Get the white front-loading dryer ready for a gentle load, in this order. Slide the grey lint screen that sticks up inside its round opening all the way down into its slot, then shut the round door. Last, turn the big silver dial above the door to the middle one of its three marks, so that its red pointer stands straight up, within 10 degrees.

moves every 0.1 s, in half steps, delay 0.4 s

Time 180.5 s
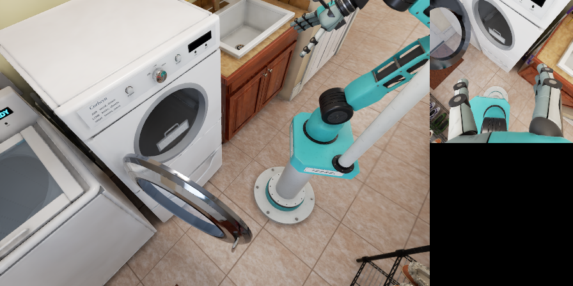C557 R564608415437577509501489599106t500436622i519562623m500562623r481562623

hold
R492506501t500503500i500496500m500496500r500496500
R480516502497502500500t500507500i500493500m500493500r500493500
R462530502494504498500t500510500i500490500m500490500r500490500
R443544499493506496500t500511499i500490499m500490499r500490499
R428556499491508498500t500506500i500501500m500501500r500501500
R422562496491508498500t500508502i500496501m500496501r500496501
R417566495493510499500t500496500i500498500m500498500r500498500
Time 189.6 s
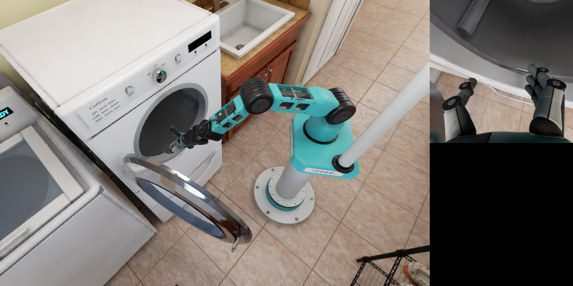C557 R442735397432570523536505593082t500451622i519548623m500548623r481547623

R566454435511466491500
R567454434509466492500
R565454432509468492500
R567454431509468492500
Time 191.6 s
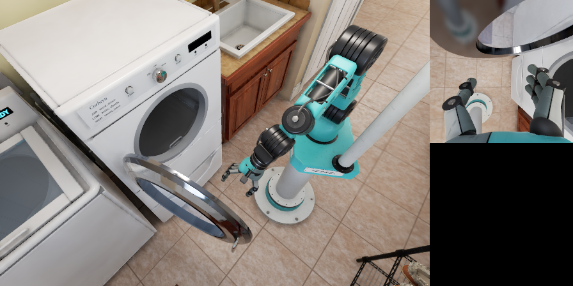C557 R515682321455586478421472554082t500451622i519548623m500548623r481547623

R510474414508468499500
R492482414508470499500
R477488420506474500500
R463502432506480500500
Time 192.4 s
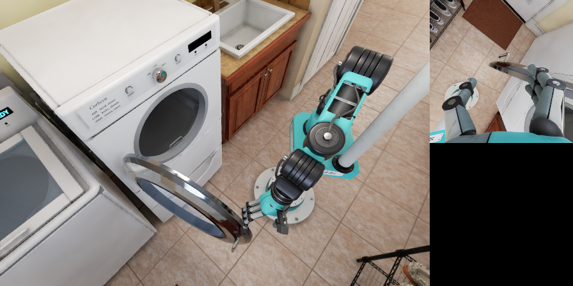C557 R527669286470591471405470506082t500451622i519548623m500548623r481547623

R475522510
R488512508
hold
hold
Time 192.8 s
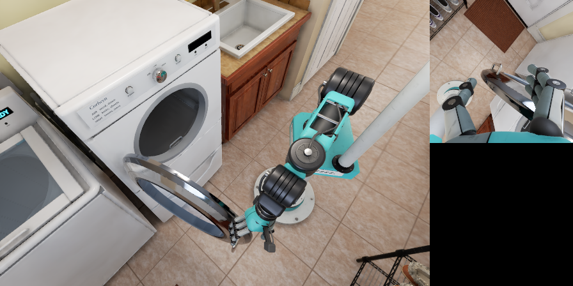C557 R517673279472592471405470497082t500451622i519548623m500548623r481547623

hold
R508498509
R514496520
R519496527
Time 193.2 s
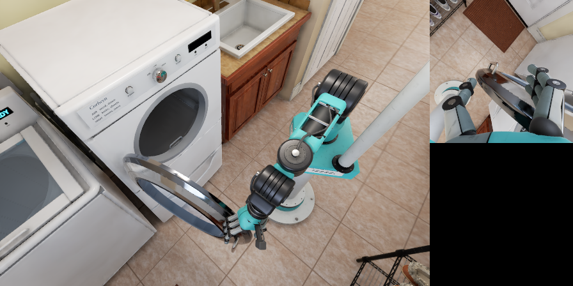C557 R514676281472591471405470497082t500451622i519548623m500548623r481547623

R522500532503500500500
R528500545504500498500
R533502560505500497500
R537504576505500497500
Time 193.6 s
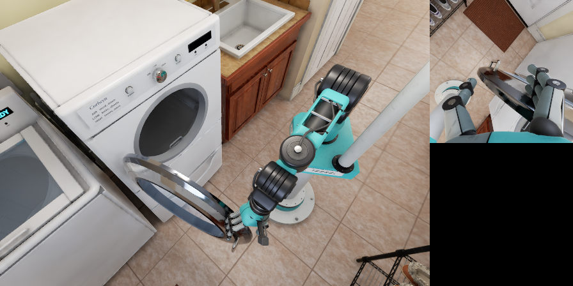C557 R516676284472591470405470497082t500451622i519548623m500548623r481548623

R541506587504500498500
R539506593506500500500
R536506596506502500500
R531506600504504498500
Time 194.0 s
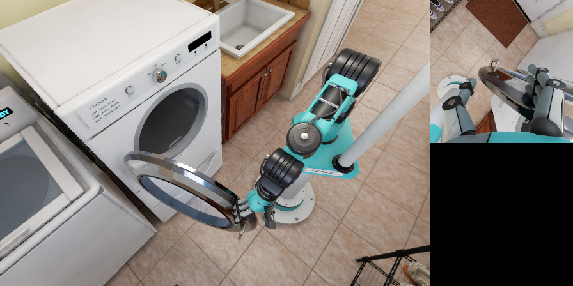C557 R523676295473593473404471496082t500451622i519548623m500548623r481548623

R526506599503504500500
R521508599504506501500
R515508602504508501500
R510508603504512501500
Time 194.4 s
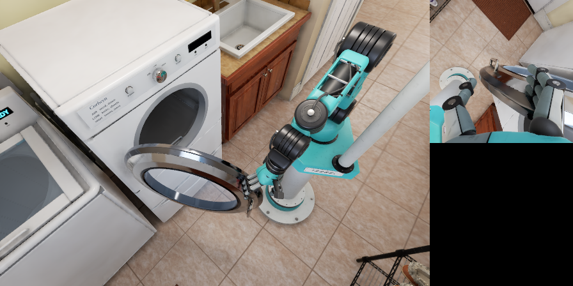C557 R532677319474594477404472496082t500451622i519548623m500548623r481548623

R504508603503514503500
R500508602503516505500
R494506603503518505500
R490506602503520505500
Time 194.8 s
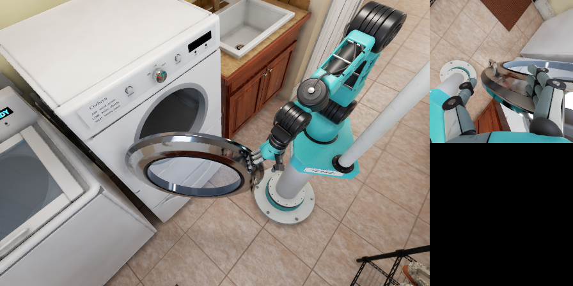C557 R535678339472594480404471499082t500451622i519548623m500548623r481548623

R485506600503522508500
R481506599504524511500
R474506599502526513500
R465508596504524514500
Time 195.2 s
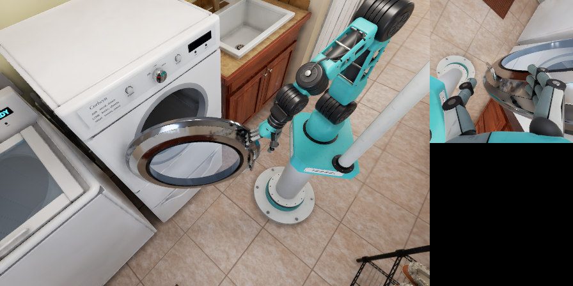C557 R535680362466593486406468511082t500451622i519548623m500548623r481548623

R462508594507524514500
R456508591508524515500
R452508588510524516500
R449510585510522516500
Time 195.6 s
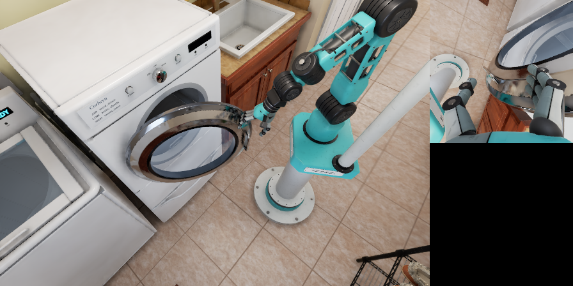C557 R530681384457590494413459527082t500451622i519548623m500548623r481547623

R447510578510518516500
R450508568511516515500
R455508556511514512500
R460508547509510511500
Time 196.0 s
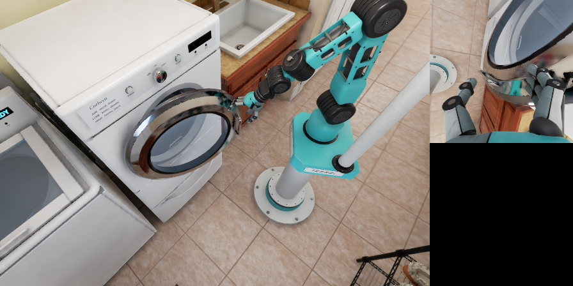C557 R519683404447584508424448539082t500451622i519548623m500548623r481547623

R463506540511508509500
R470504532509508508500
R475504526508506506500
R478504523506504505500
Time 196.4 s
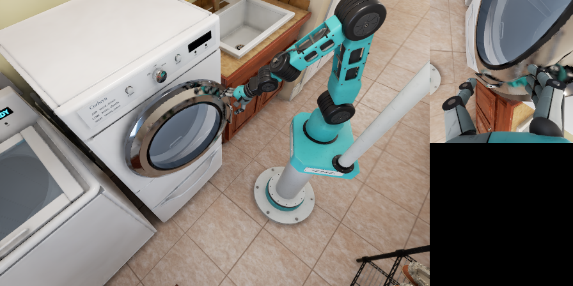C557 R509685419440578521434438542082t500451622i519548623m500548623r481547623

R480504520505504504500
R483502517505504504500
R484502515505504504500
R486502514
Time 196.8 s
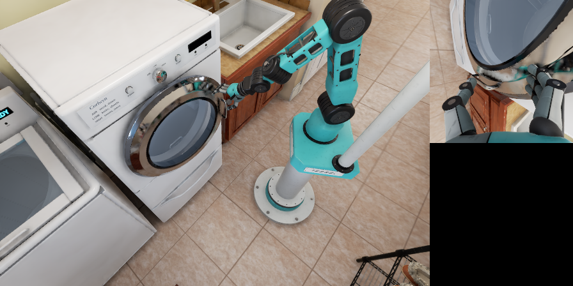C557 R502686426438573529440432541082t500451622i519548623m500548623r481547623

R484502515
R484502515
R483502514
R481502516i500504501
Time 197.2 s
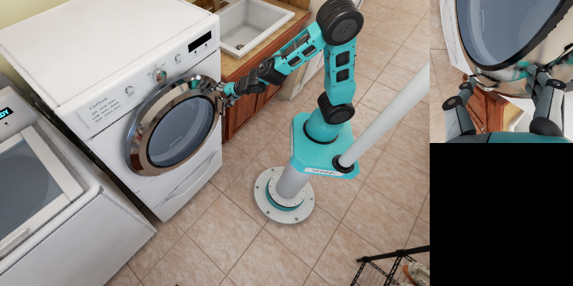C557 R499686430436570533443429541082t500451622i519547623m500548623r481547623

R480504517
R480504517i500507501m500503500
R483504514
R484506513i500509501
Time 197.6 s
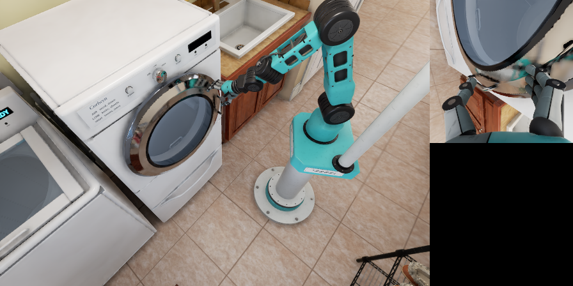C557 R496686432436569533443428540080t500451622i519544622m500545623r481547623

Ri500511500m500505500
Ri500514500m500506500
Ri500515500m500507500
R486508507i500517499m500508500r500502500
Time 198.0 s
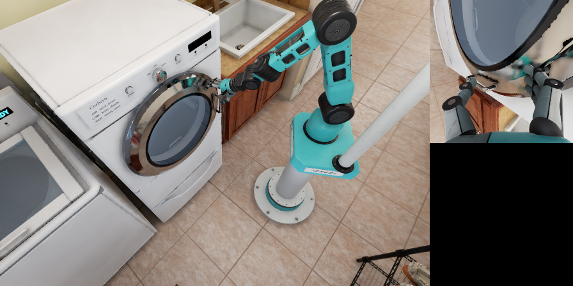C557 R494685434435568532444427540078t500451622i519541623m500544623r481547623

R490502497497506497500i500518499m500509500
R494494482496510502500i500519498m500509499r500501500
R498480462496512507500i500519498m500509499
R504468446495516515500i500517497m500502499
R502460439494518519500i500500499m500497500
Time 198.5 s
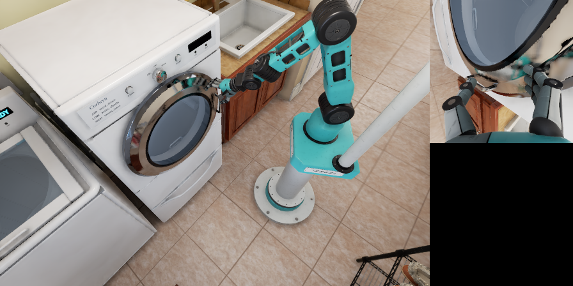C557 R494686434434568533444427540079t500451622i519541623m500544624r481547623

R491456443495520525500i500491501m500495500
R478452452495522527500i500488501
R470452458495520527500
R465452465495518527500
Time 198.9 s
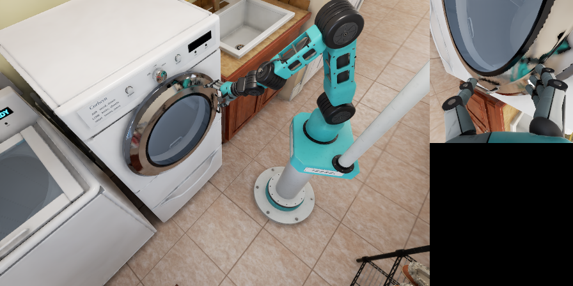C557 R494680425432563538456423547086t500451622i519560622m500552623r481548623

R462452468497518529500
R460452466495518530500
R460452466495516530500
R460450466497516531500
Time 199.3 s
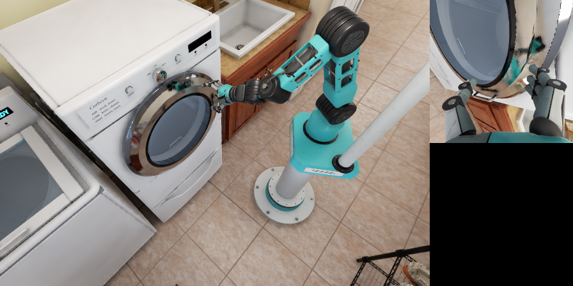C557 R489669415426550546480419555083t500451622i519549623m500548623r481548623

R460450466497516531500
R460450466497514531500
R459450468497512531500
R455450470498512533500
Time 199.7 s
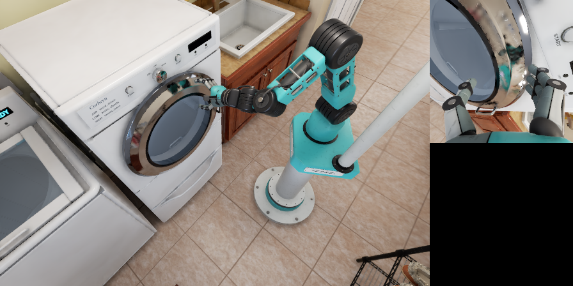C557 R480658408424534555506419559083t500450622i519548623m500548623r481548623

R450452473498512533500
R449456483499510528500
R451462493499506523500
R459472499500504518500
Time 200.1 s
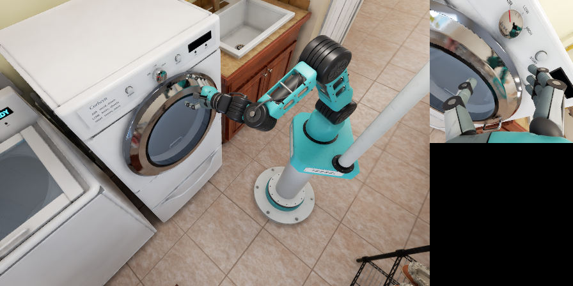C557 R471647400424517562531425559083t500450622i519548623m500548623r481548623

R470482501500502513500
R486492501
R496498502502500501500
hold
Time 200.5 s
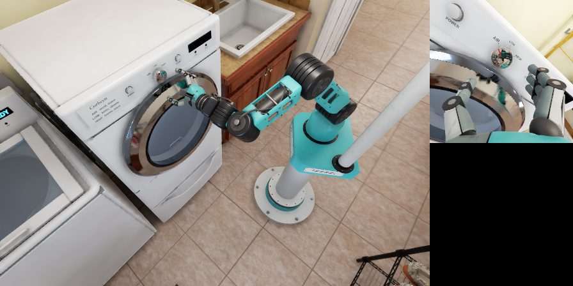C557 R460637397426503567549434557083t500450622i519548623m500548623r481548623

hold
R492498506i500497500m500497500r500498500
R484498513t500503500i500494500m500494500r500495500
R477498517t500507500i500491500m500491500r500491500
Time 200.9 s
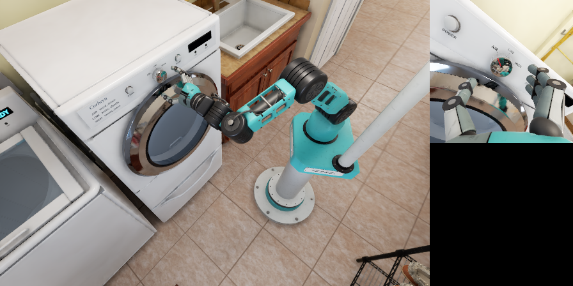C557 R457636398426500568552436556083t500450622i519548623m500548623r481548623

R475498520t500510500i500489500m500489500r500489500
R472498521t500510500i500488500m500488500r500488500
R473498519t500508500i500488500m500488500r500488500
R477500517t500507500i500488500m500488500r500488500
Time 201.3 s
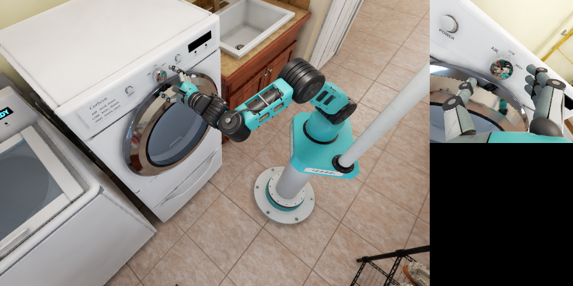C557 R455635399426500568552436556078t500451622i519545623m500545623r481545623

R483498514t500507499i500488500m500489500r500488500
Rt500508499i500495500m500501500r500495500
R496502502t500508500i500495500r500495500
Rt500510500r500499500
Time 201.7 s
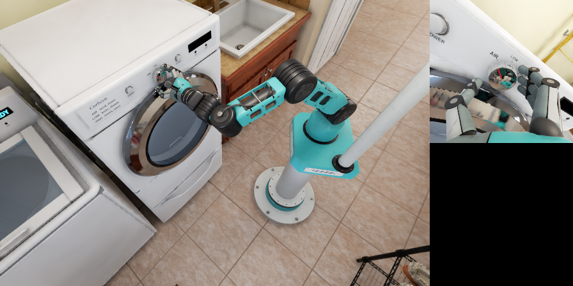C557 R449635404427500568552436556056t500461622i519532623m500532623r481532623

Rt500502500i500499500m500498500r500498500
Rt500514497i500492498m500490499r500491498
Rt500526491i500485496m500482497r500483495
R500502500497500503500t500532487i500481494m500479496r500479494
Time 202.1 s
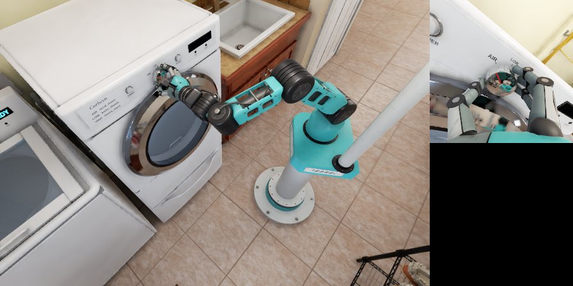C557 R448635405427500568552436556049t500468622i519524623m500532623r481526623

R498502499487500512500
R498502499476500522500t500533486i500481494m500478495r500479494
R500502500466500531500
R500502500459498536500
R498502499455498541500
R498502499452500544500
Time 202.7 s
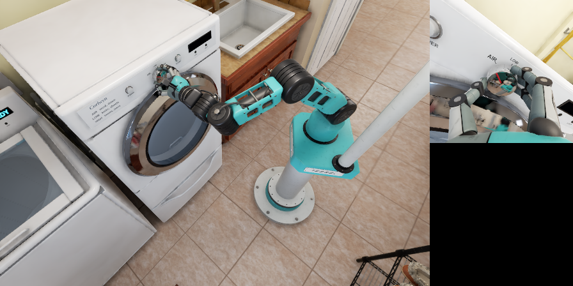C557 R447635405427500568555440559044t500471621i519522623m500531623r481524623

R498502499454500542500
R498502499456498539500
R498502499462498536500
R498502499468500528500
